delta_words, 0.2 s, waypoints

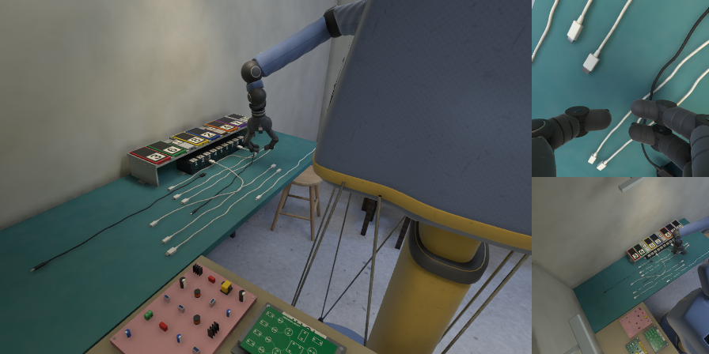R 11 568 1261, 12 98 13, -99 12 -2, 20, tips 0 -22 158, 15 21 160, -15 21 160. Base. Camera 629, 3 49 87, 100 -5 0

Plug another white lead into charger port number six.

R right 21 down 6 near 20 cw 14 open 1t500500500i500500500m500501501 B500499500
